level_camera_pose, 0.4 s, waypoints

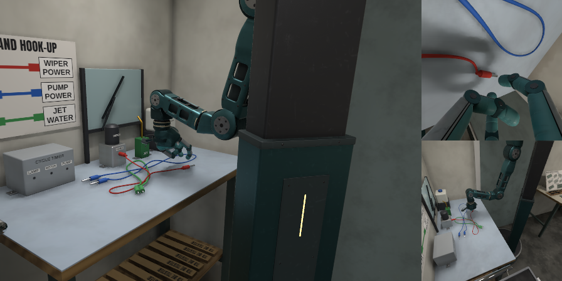R -93 341 1083, 45 77 46, 53 -64 55, 32, tips 0 29 106, 19 11 152, -19 11 152. Base. Camera 391, 1 24 97, 100 -5 0
R477585521545577546553436555032t500500500i500500500m500500500 B500500500

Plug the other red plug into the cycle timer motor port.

R477596520548576544557436551031t500500499m500500499
